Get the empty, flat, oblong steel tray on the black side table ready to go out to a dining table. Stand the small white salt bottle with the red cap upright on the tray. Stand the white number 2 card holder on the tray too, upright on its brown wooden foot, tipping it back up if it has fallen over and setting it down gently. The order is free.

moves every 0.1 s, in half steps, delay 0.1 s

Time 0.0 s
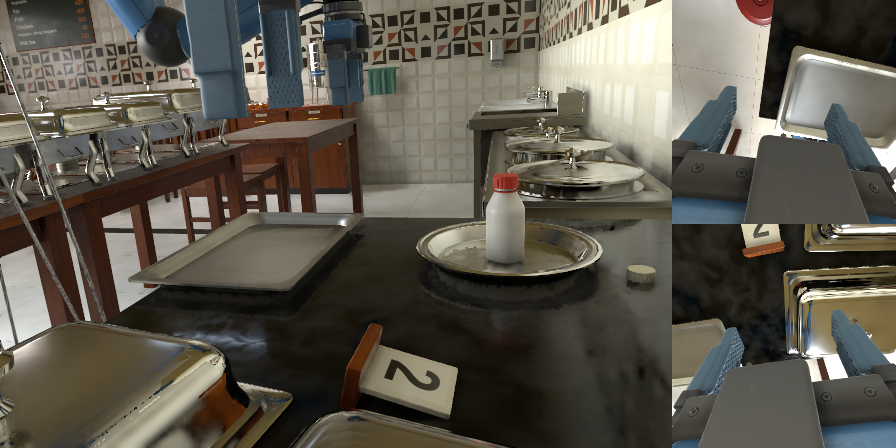C516 R482507348500600500471500404094e408469369 L501513486500600500471500404094e425479488

hold
R511506503499500496500
R530518505497500488500
R543528508496502482500
R550532511493502479500
R548530511493502481500
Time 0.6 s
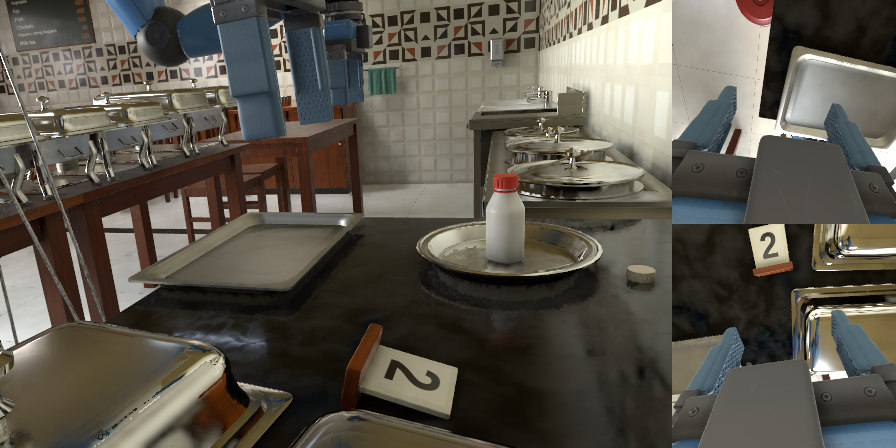C516 R491513349511599496470500404094e408469371 L501513486500600500471500404094e425479488

R541526509496502482500
R528516504497500488500
R511506502
R502500501500500498500
hold
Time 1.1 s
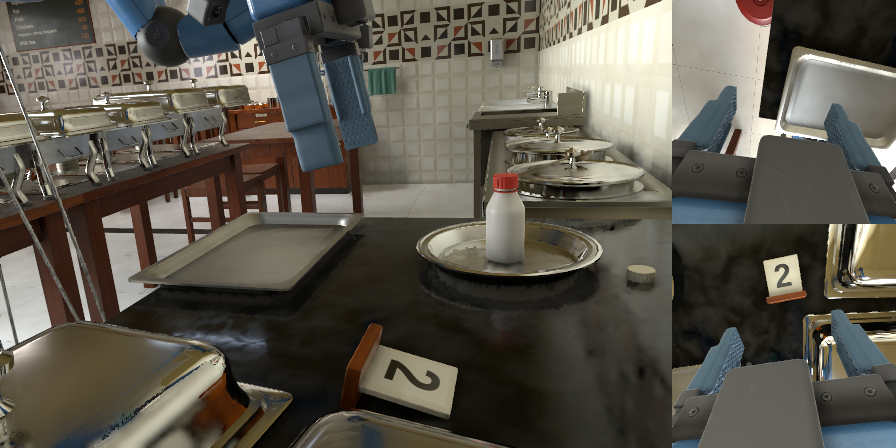C516 R497516351519598494470500405094e408469372 L501513486500600500471500404094e425479488

hold
R498504500 L498502500
R498514500e498516500 L498514500e500516500
R500528498e500532500 L500528500e500532500
R500540498e500542500 L500540500e500540500
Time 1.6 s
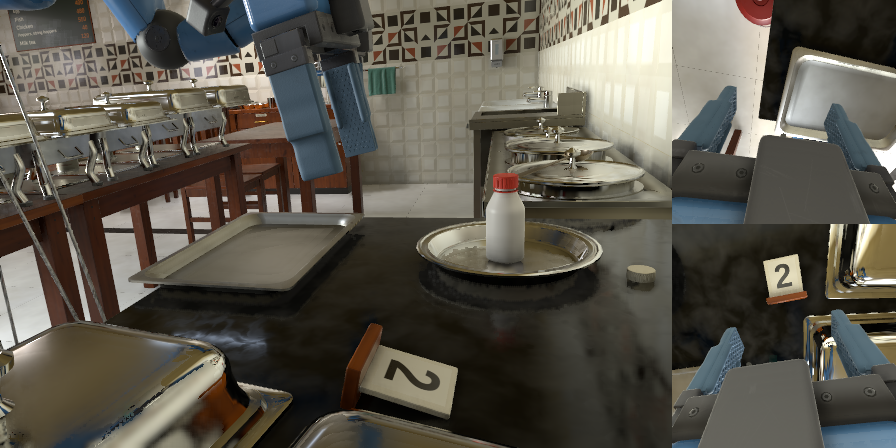C516 R497519351520598494470500405094e408470372 L501515487500600500471500404094e425481488

R502548500e498542500 L502548500e498542500
R500552500e498542500 L500552500e496542501
R498544500e498542500 L498546500e498542500
R498538500e500542500 L498538500e500540500
R500536500e500540500 L498536500e500540500
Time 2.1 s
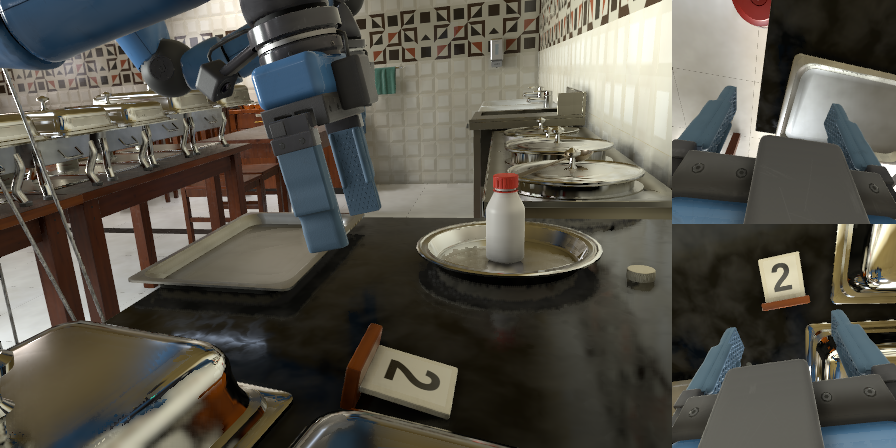C516 R497533351520598494470500405094e408484372 L501530487500600500471500404094e425495488

R500538500e500540500 L500538500e500540500
R500540500e500540500 L500540500e500540500
R500538500e500540500 L500538500e500540500
R500538500e500540500 L500538500e500540500
R500534500e500540500 L500536500e502540500
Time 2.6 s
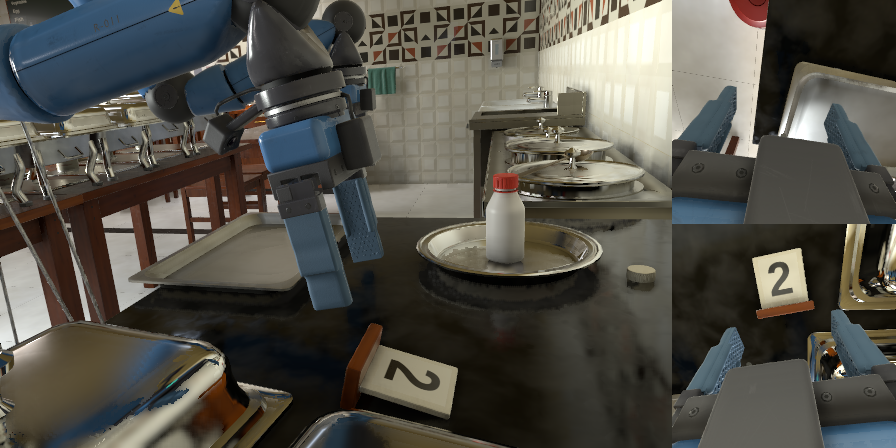C516 R497544351520598494470500405094e408495372 L501541487500600500471500404094e425506488

R498524500e500538500 L500524500e504536499
R500510500e500522500 L500508500e502520500
hold
hold
L498502500
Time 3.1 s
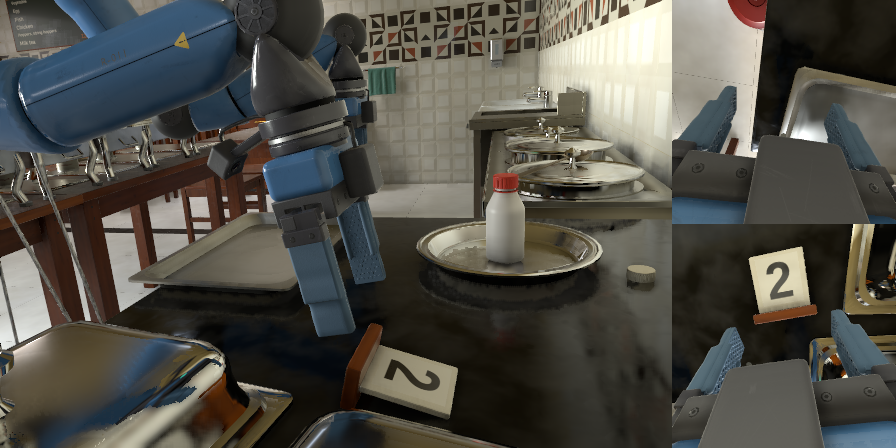C516 R497548351520598494470500405094e408500372 L501544486500600500471500404094e425511488

hold
R500504500
R502524500
R504546499
R504554499
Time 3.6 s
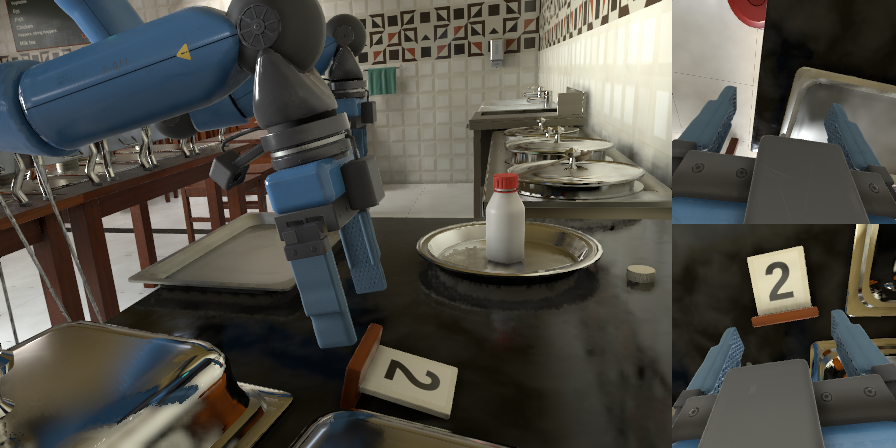C516 R497551350520598494470500405094e408500372 L501544487500600500471500404094e425511488

R504552499
R503544497
R503534497
R502518500
hold
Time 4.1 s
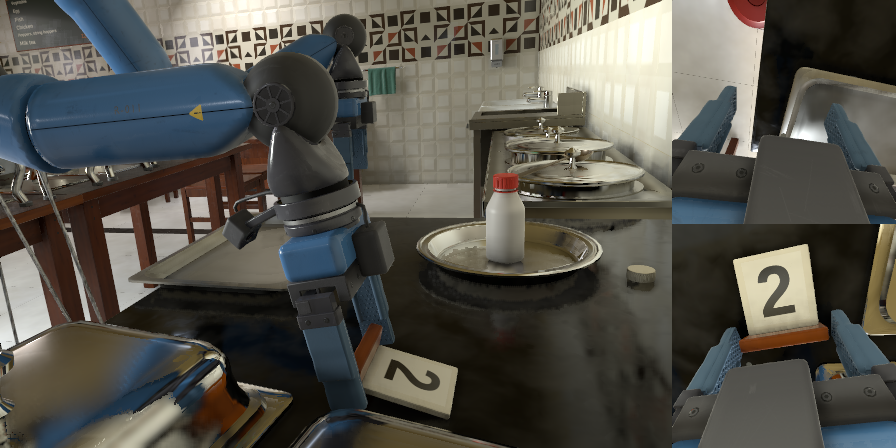C516 R498564350519598494470500405094e409499372 L501544487500600500471500404094e425511488

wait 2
R500500500
R500500500500500500460
R500500500500500500460
R500500500500500500460
hold
R500498500500500500460
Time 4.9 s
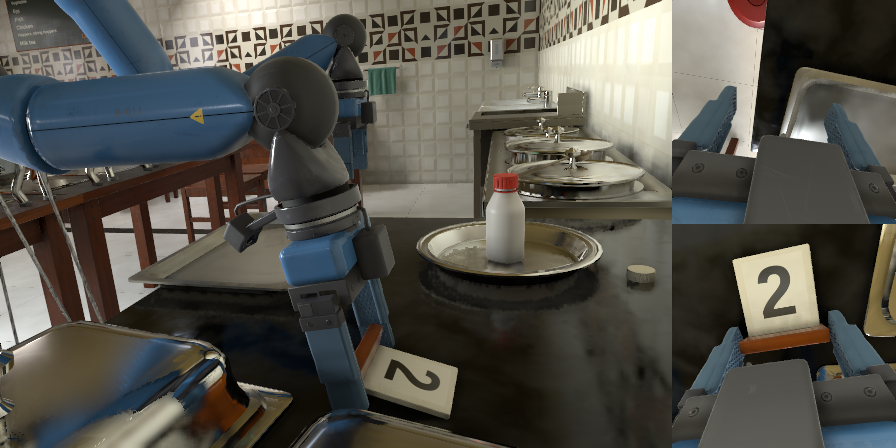C516 R498564350519598494470500405083e410499372 L501544487500600500471500404094e425511488

R500498500500500500490
R497488505500502498490
R492470516500506498490
R482460535500512500500
R468462557500520502500
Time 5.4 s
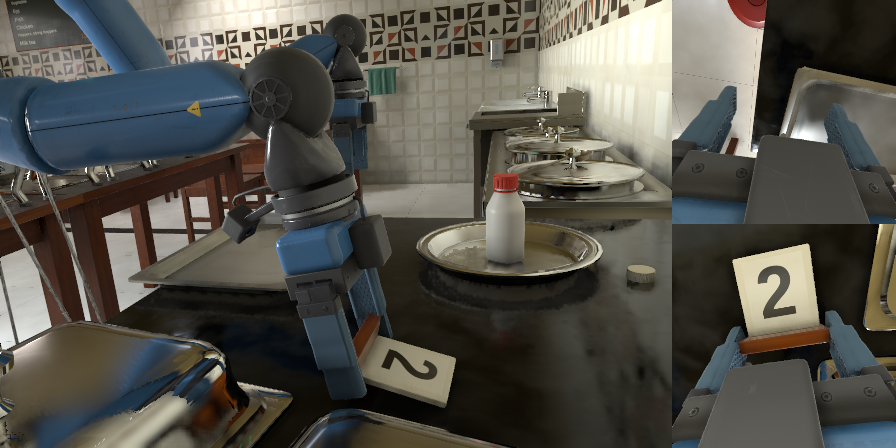C516 R498561352520598494468500405083e408501373 L501544486500600500471500404094e425511488

R461472577500526502500
R456488589500530500500
R455498593500532500500
R455500593500532500500
R453500594500530502500
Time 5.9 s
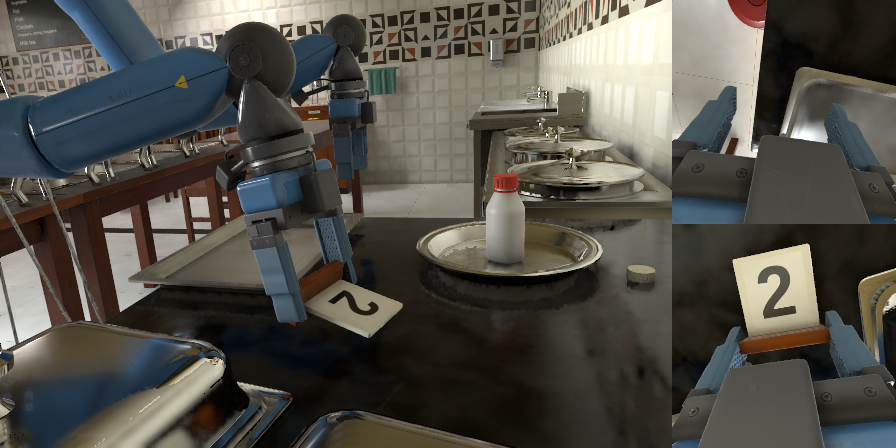C516 R486555375518598488443500418083e396510386 L501544487500600500471500404094e425511488

R453500594500530502500
R455500593500532500500
R453500596500532500500
R455500593500532500500
R455500593502532501500
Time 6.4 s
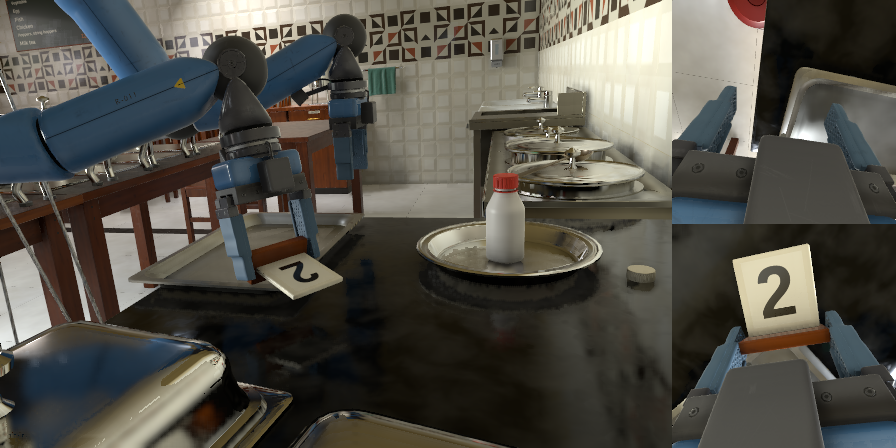C516 R473555402513598483421500439083e389513395 L501544487500600500471500404094e425511488

R455500593502532501500
R455500593500530500500
R456500591500530500500
R460504582502528500500
R465510568502524500500
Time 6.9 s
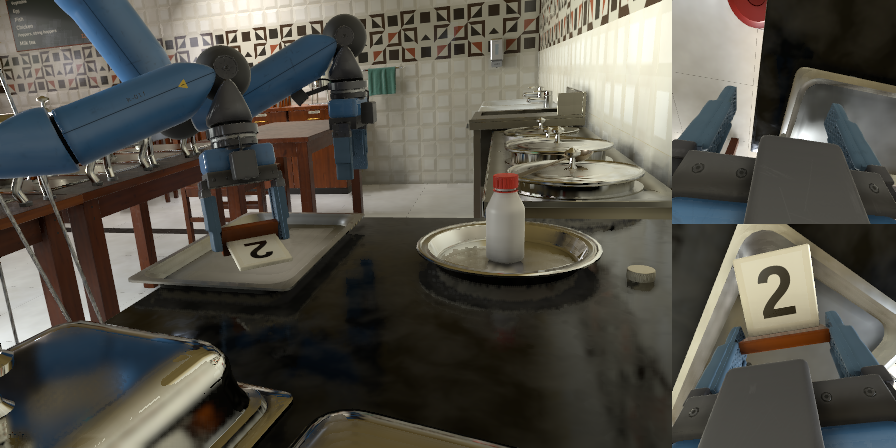C516 R461555428507598480406500466083e386512404 L501544487500600500471500404094e425511488

R474516554500520500500
R484516535500514502500
R494508516502506501490
R499502504502502500490
R500500500500500500490
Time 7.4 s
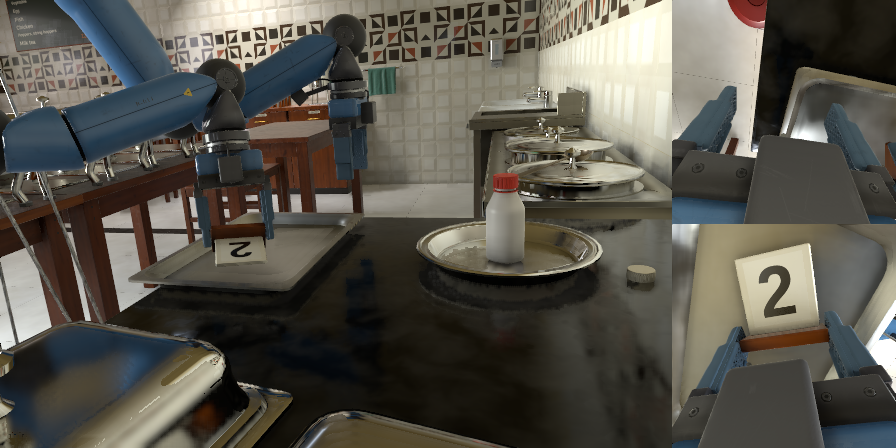C516 R456558438504598480402500479081e386511408 L501544487500600500471500404094e425511488

hold
hold
hold
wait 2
R500500500501500498500
R502502501503502497500
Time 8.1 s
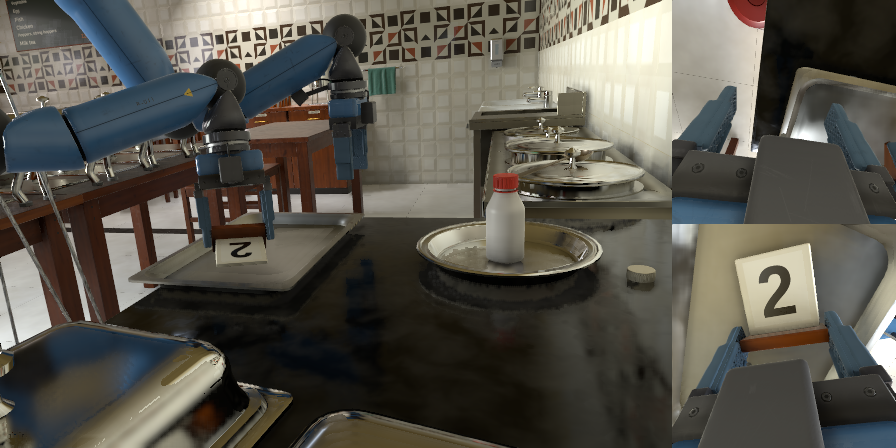C516 R456559438505598480402500479081e386512408 L501544487500600500471500404094e425511488

R500506502
R500510500
R500512500
R500512500500500498490
R498508500500500500490
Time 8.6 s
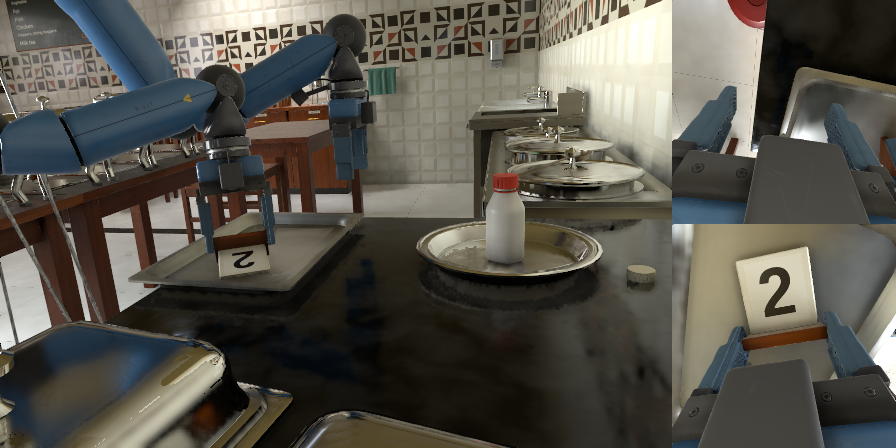C516 R456561438506598481402502479079e386512407 L501544487500600500471500404094e425511488

R498506500500500500490
R500506498
R500506498
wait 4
R500506498502500500515
hold
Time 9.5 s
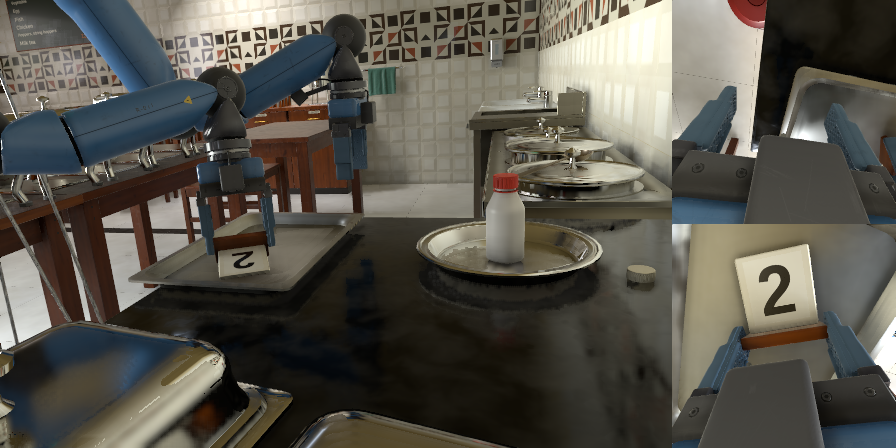C516 R456561438505598481402501480079e386512407 L501544487500600500471500404094e425511488

R500506498500500498500
hold
hold
hold
R500500498506500501500
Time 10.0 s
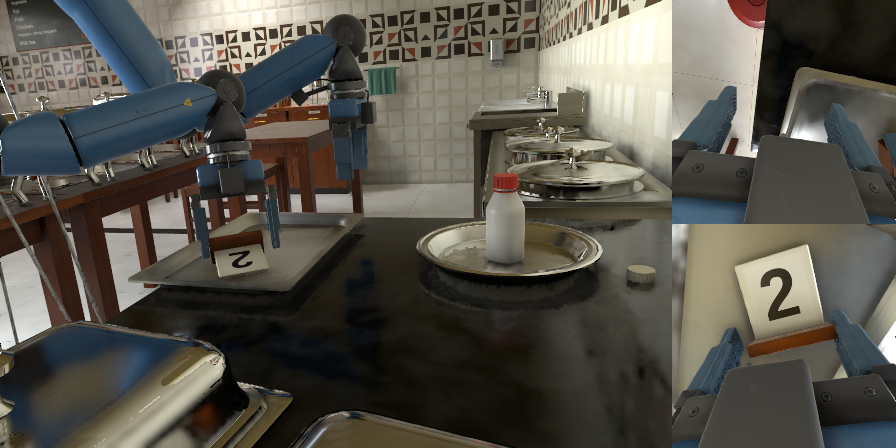C516 R456562438505598481402501480094e385512407 L501544486500600500471500404094e425511488

R500498498515500503500
R501500496524500505500
R501502494530500507500
R501500494535498508500
R501496494537498508500
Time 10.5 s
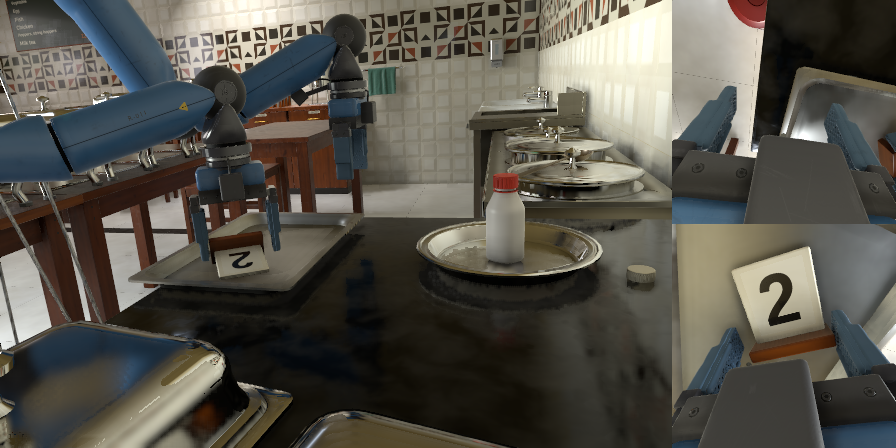C516 R456562437500600505402501479094e384514401 L501544487500600500471500404094e425511488

R501496494535500508500
R501496494535500508500
R501496494535500510500
R501496494537500510500
R501498494537500508500
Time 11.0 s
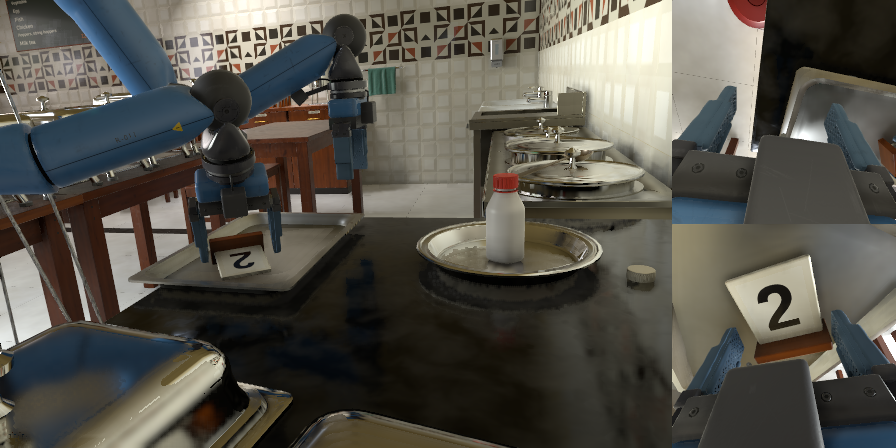C516 R457561435492592539402500479094e384515394 L501544487500600500471500404094e425511488

R501500494535500508500
R501500494535498508500
R501502494535498508500
R501504494533500509500
R501500494529500508500
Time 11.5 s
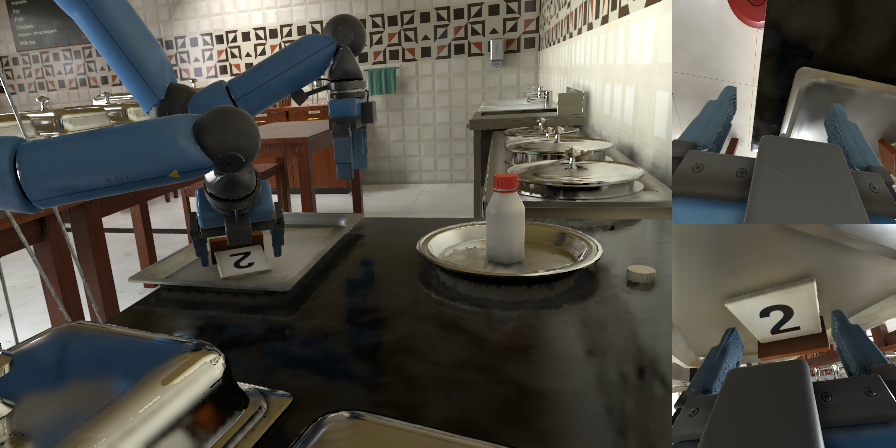C516 R457562434486575564402500479094e385515389 L501544487500600500471500404094e425511488

R501498496524500505500
R501498498519500504500
R500500498513500503500
R500500498
hold
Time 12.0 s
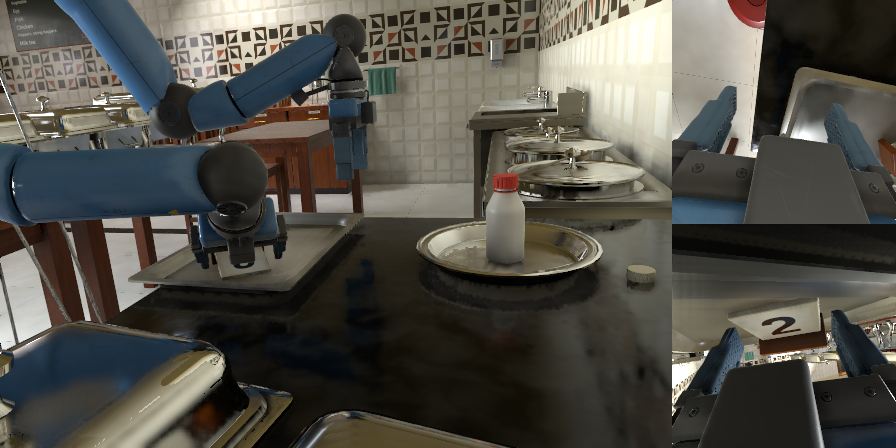C516 R457562433483561577402500479094e388514386 L501544487500600500471500404094e425511488

hold
R498500500500492500500
R497498503500486500500
R497498503500486500500
R499500502500488500500
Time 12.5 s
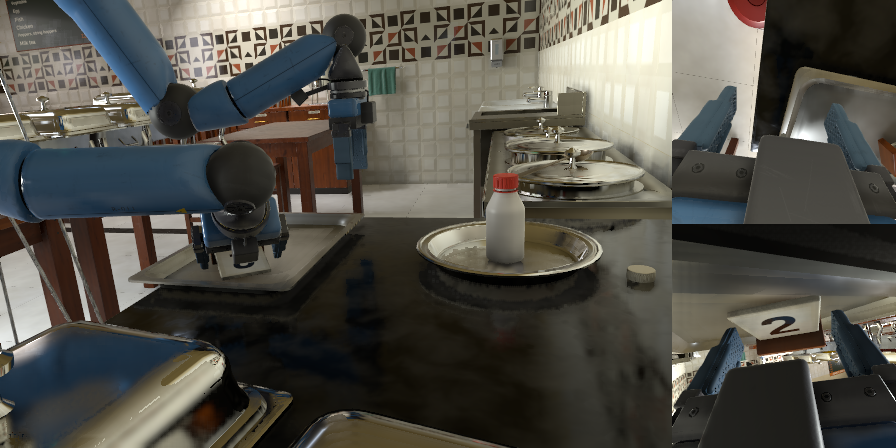C516 R457561433477561576404500471094e391512387 L501544487500600500471500404094e425511488

R498500500
R500498500500498500500
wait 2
R500500500500500500460
R500500500500500500460
R500500500500500500460
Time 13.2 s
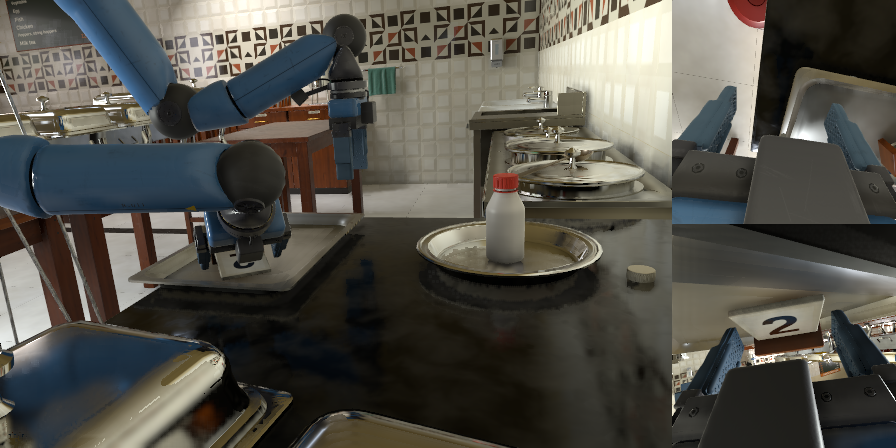C516 R457562433475561575405500468094e393511387 L501544487500600500471500404094e425511488

hold
R498498500500500500460
R498498500500500500460
R500500500498500499490
R500498500491496496490
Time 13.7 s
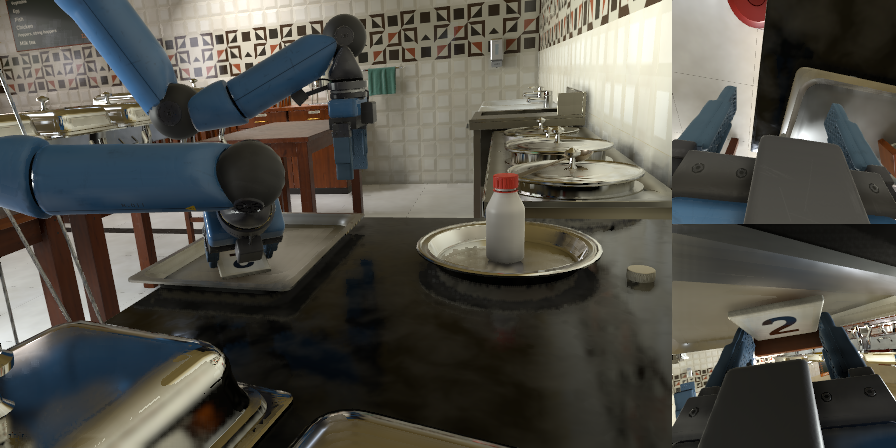C516 R456561433475562574405500468069e392512387 L501544487500600500471500404094e425511488

R500494500484492494490
R502492500477488491500
R500490500475484490500
R500488498472482488500
R500488498470482487500
